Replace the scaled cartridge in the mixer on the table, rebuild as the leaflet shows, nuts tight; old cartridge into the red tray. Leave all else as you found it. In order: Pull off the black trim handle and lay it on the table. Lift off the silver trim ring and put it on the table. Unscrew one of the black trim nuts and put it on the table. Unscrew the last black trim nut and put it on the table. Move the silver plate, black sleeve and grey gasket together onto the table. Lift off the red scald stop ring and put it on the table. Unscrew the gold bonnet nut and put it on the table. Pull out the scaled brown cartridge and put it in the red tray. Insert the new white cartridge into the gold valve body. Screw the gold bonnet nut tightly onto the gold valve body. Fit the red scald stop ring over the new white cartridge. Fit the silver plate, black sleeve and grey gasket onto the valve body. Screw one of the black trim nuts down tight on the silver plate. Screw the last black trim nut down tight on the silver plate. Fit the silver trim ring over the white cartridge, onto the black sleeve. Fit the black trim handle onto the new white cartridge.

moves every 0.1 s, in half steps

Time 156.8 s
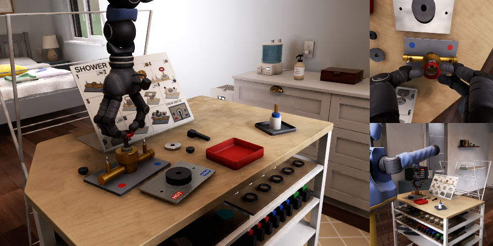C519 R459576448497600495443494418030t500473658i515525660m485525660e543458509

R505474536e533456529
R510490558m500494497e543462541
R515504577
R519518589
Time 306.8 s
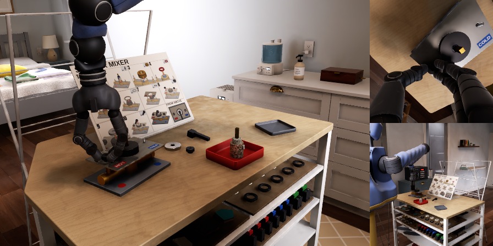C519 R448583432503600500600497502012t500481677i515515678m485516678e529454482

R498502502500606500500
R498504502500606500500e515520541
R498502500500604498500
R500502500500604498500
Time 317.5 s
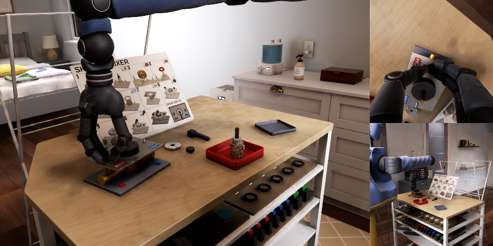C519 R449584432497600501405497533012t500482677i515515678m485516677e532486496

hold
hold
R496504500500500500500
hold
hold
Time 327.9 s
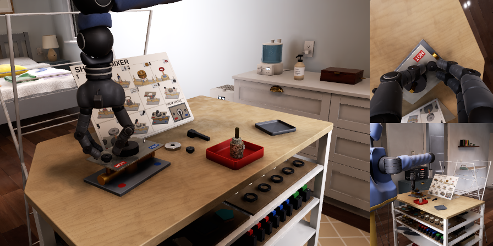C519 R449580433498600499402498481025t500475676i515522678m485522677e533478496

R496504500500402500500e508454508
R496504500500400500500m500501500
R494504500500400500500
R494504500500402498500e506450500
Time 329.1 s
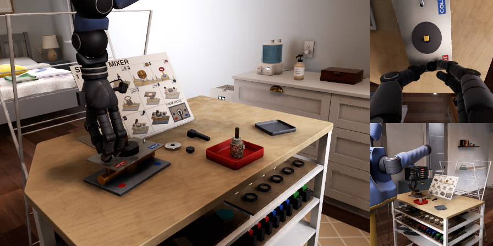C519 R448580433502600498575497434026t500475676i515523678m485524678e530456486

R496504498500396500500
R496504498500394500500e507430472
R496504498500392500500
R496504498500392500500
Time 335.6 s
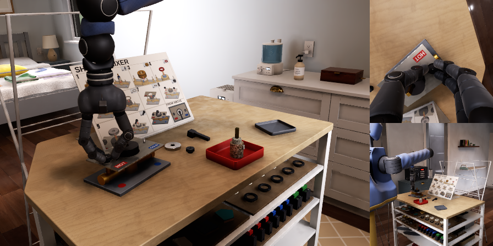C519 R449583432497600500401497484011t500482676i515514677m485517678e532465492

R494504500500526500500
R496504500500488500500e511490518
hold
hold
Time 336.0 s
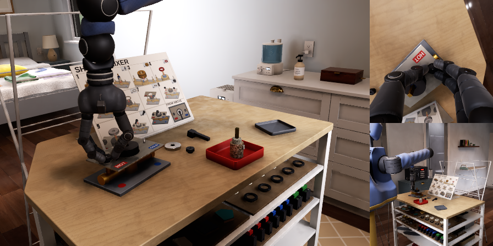C519 R449583432497600500401497485011t500482676i515514677m485517678e532465493

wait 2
Rt500509496i500494498m500492497
R496504500500502500500t500499500i500499500m500499500
Rt500498500i500501500m500501500
R496502500500498498500t500498500i500503500m500503500
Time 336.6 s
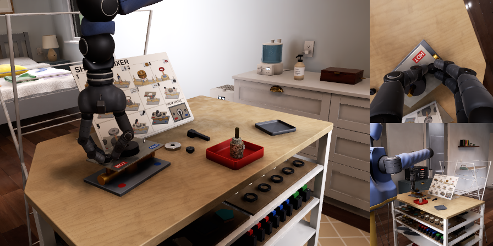C519 R449583432497600500401497485013t500481677i515515678m485518678e532465493

R496486500500496498500t500497500i500504500m500504500
R498470502500486500500t500495500i500507500m500506500
R506458506500454500500m500504500
R516458515500420500500i500505500e529416521
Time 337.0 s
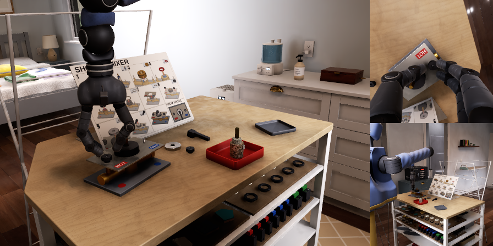C519 R449579433497600499403497477022t500477677i515520678m485523678e533461494

R529466529500404498500
R543480539500400498500
R549490546500398498500e552426548
R550490550500398498500e555422544
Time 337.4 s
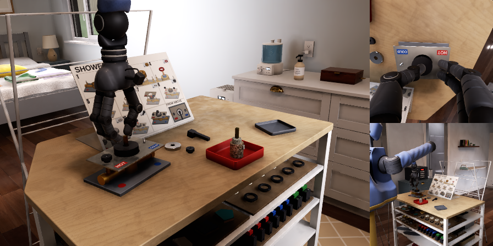C519 R459571441498600498449497414027t500475677i515524678m485524678e540447500

R552490548500396498500e555420538
R553492546500396498500e555422534
R551502546500396498500e551428528
R549512546500398498500e547436524
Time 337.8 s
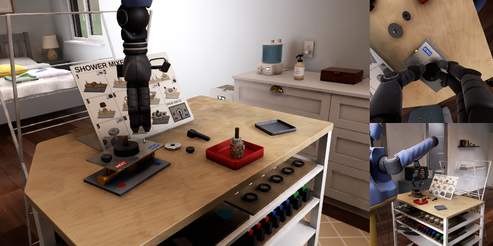C519 R470569451500600498522498403027t500475677i515524678m485524678e549435506

R549522546500398498500e545442522
R547526544500400498500e541446517
R547532542500400498500e538450511
R545534542500400498500e536450509
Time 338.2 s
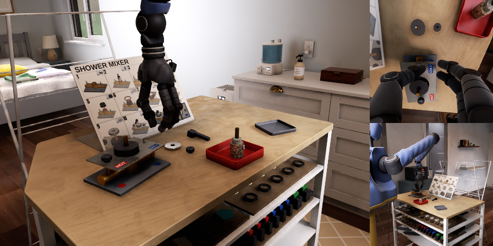C519 R481574460502600499582498443027t500475677i515524678m485524678e554428508

R545538542500400498500e534454507
R543538539500400500500e530456505
R543544537500402500500e526460501
R539546537500402500500
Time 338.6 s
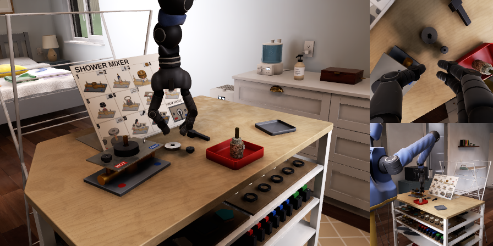C519 R492582469502600500599498513027t500475677i515524678m485524678e557423508

R537548535500402498500
R537550533500404498500
R529544527500420500500e520484511
R519532519500442500500e529502537
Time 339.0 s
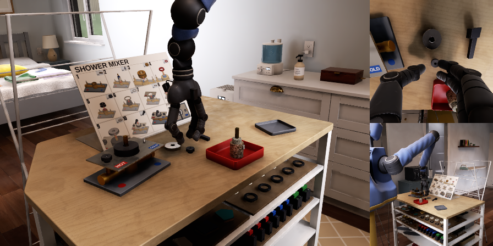C519 R500591476502600502569497572027t500475677i515524678m485524678e557424508

R512518512502466500500e531506541
hold
hold
R496504498
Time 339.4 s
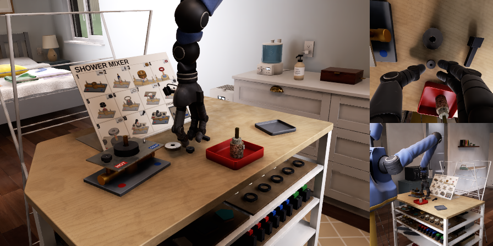C519 R501593477501600502558497582027t500475677i515524678m485524678e559427513

hold
R496506500
R494510500e519496519
R494514500e521506527
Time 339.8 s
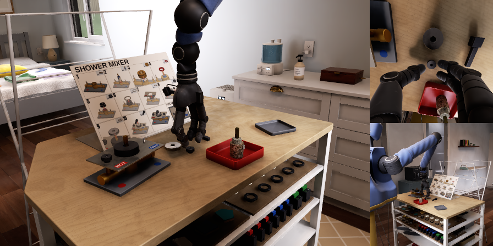C519 R501594477502600503558497581027t500475677i515524678m485524678e559429514

R494514500e519508525
R494514498e517504521
R494514496e519504523
R494514498e521504525
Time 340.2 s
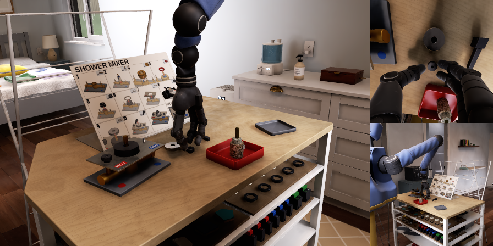C519 R501596477502600502558497581027t500475677i515524678m485524678e560434518

R496516500e521506525
R496516500e521506525
R498514500e521506525
R496514500e521506525
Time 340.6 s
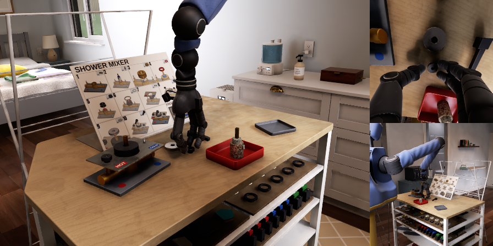C519 R501598477501600502558497581027t500475677i515524678m485524678e561440522

R498514500e521508525
R496514498e519504521
R496516498e519510523
R496516500e521512525
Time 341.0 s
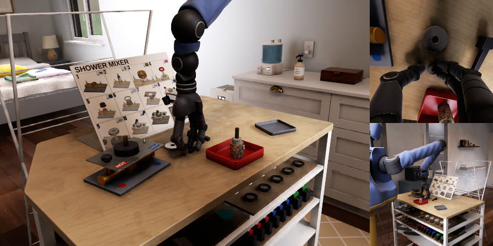C519 R500600477501600502558497582026t500475676i515524678m485524678e561446526

R498502500e514474502
R498502502t500498501
hold
hold
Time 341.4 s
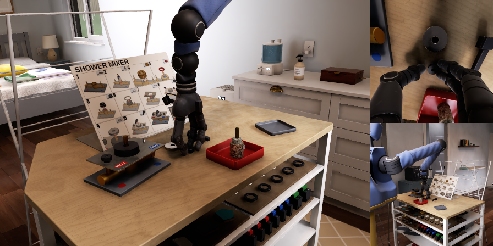C519 R501600477501600502558497581027t500475676i515524678m485524678e561445525

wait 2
Rt500505500i500496500m500495500
hold
Rt500505500i500496500m500495500
Rt500505500i500496500m500494500
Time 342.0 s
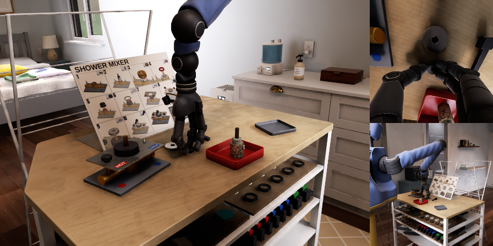C519 R501600477501600503558497581020t500478677i515521678m485520678e561445525

Rt500505500i500496500m500494500
Rt500501500i500496501m500499500
Rt500501499i500500501m500498499
Rt500506498i500497499m500495498
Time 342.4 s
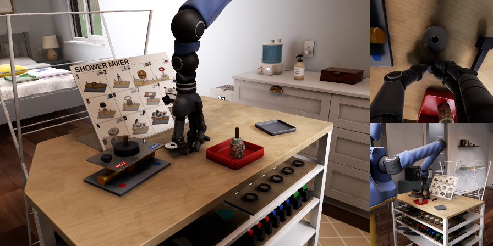C519 R501600477501600503558497581016t500480677i515518679m485518679e561445525

Rt500511496i500494497m500491497
Rt500513495i500492496m500489496
hold
Ri500492497
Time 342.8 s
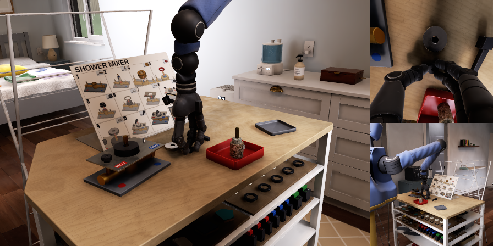C519 R501600477502600503558497581012t500482676i515517678m485517678e561445525

hold
hold
R496486500498494500500e527484519
R494468498498488500500e539488531
R484458493500476500500e533494527
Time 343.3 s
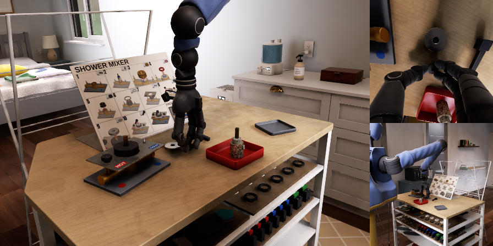C519 R500596477501600502555498584012t500482676i515517678m485517678e564446528

R470454485500462498500e516482507
R449448474500450498500e497456480
R433442466502442500500
R425440462502436500500
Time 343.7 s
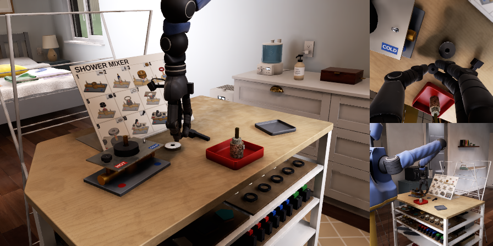C519 R491585472500600502523498597012t500482676i515517678m485517678e561442523

R423442459500434498500
R421456461500436498500
R423474463500442500500
R433492468500450500500
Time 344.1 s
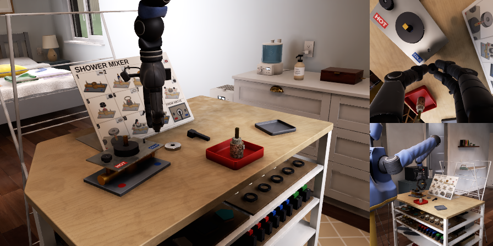C519 R476575464500600503477497597012t500482676i515517678m485517678e552434510

R449506474500458500500
R470522485500468500500
R486528494500478502500
R494522498
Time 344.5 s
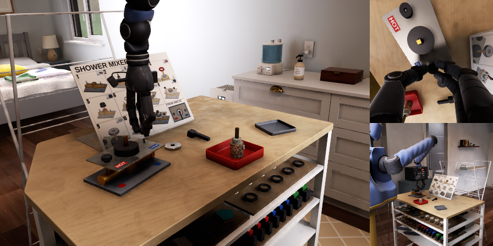C519 R469578460499600502453498588012t500482676i515517678m485517678e547435503

hold
R496504500500500500500
hold
hold
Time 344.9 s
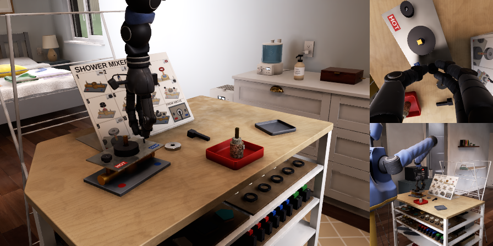C519 R469578460499600502452497588012t500482676i515517678m485517678e547435503

R498508500
R500512502
R498514502
R496514500
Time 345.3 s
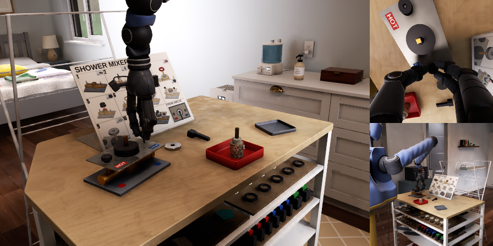C519 R469580460499600502452497588012t500482676i515517678m485517678e547436504

R496514498
R498514498
R498514500
R496514500
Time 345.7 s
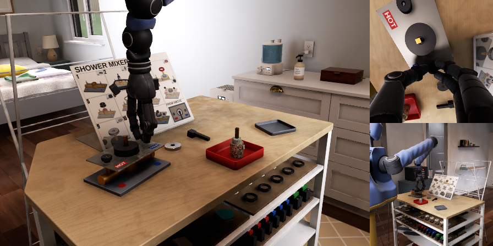C519 R469582460499600502452497588012t500482676i515517678m485517678e546438504

R496514500
R496512498t500507498i500494498m500492498
R496508500t500508498i500493498
R496504500t500510497i500492497m500491497
hold
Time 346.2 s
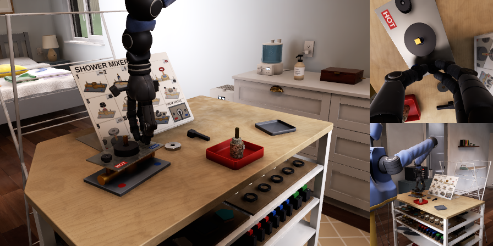C519 R469583460499600502452497588012t500482677i515517678m485516678e546438504

Rt500510496
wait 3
R496504500500544500500t500511496i500491497
R494504498500588500500
R492504500500606500500m500490497
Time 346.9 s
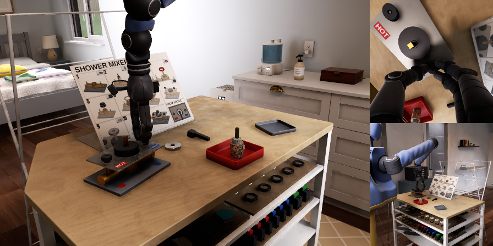C519 R469583460500600502481497598012t500482677i515517678m485516678e546442506

R492504500500610500500
R494504500500610500500
R494504502500608500500e515520529
R494506502500606500500
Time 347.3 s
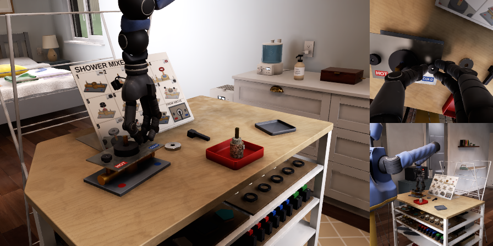C519 R468583460501600502557498582012t500482677i515517678m485516678e546451511

R496504502500606500500
R496504502500604500500e517516527
R496506502500602498500
R496504502500602498500
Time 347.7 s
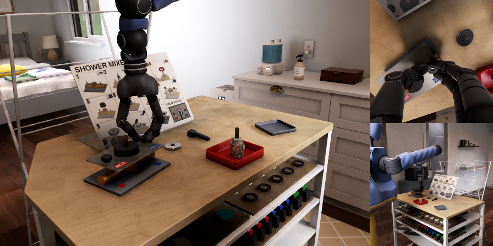C519 R468583461502600500598498519012t500482677i515516678m485516678e547459514

R498504502500604500500
R498506502500602500500
R498504502500604498500e521518529
R498504502500602498500
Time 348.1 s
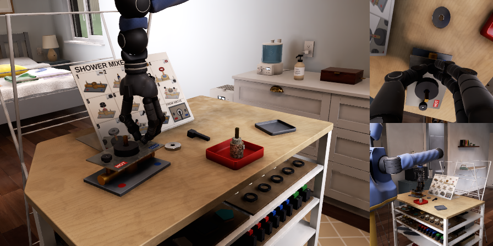C519 R468583461502600498585497447012t500481677i515516678m485516678e549467519

R498506500500600500500
R500504500500598500500e521512525
R500504500500600498500
R500506500500600498500
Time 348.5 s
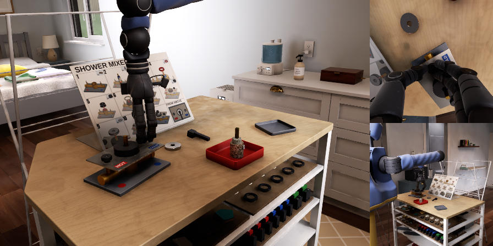C519 R468583462501600497527497404012t500482677i515516678m485516679e551474522

R500504498500598500500
R500504498500598500500e519508521
R500504498500598498500
R498504498500598498500
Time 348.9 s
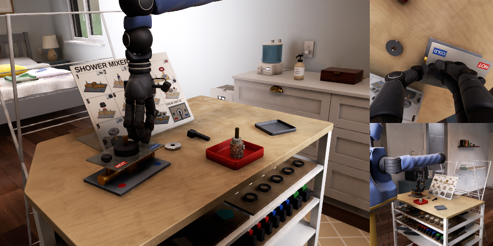C519 R469583462499600498456497410012t500482677i515516678m485516679e553479524

R498504498500594500500e514478512
R498504496500590500500e512470510
R498504496500588500500
R496504498498586500500e514502514
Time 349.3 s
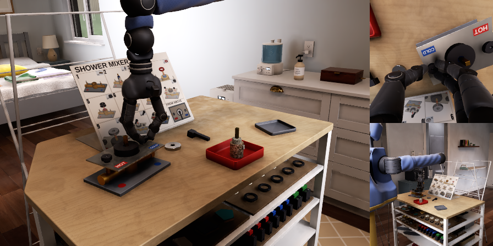C519 R469583461498600499410498457012t500482677i515517678m485516679e553480524

R496504498500586500500e510478510
R496504496500592500500e506466504
R496504496500596500500
R496504498500572500500
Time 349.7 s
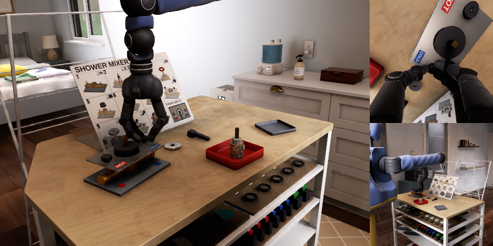C519 R469583461497600501402497522012t500482677i515517678m485516679e552479523

R496504500500534500500
hold
R496504500
Ri500492497m500491496
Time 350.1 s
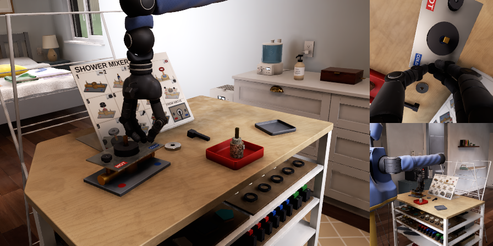C519 R469583461497600501407497536012t500482677i515517678m485516679e552480523

Rt500505498i500496499m500496499e510474508
R494504500500498498500t500499500i500501500m500501500
R494500498500492498500t500498500i500502500m500502500e510456508
R496496500500484500500t500497500i500503500m500503500
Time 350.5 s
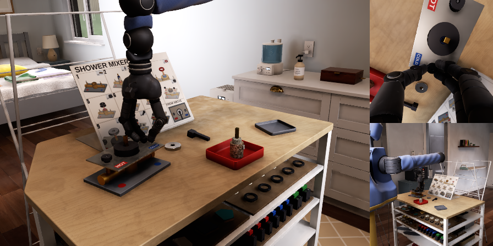C519 R469582461498600501406498533016t500479677i515518678m485517679e552477522

R496492500500474500500t500497500i500504500m500504500
R498492500500466500500t500496499i500505500m500507500
R496490500500448500500m500505499
R496498500500422500500
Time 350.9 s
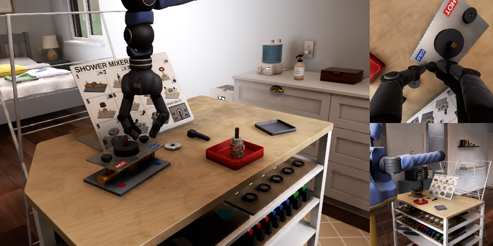C519 R469580461497600500400497501025t500475676i515523678m485523678e552473523

R494502502500406498500
R494504502500402498500
R496504500500402498500e514458508
R496504500500402500500
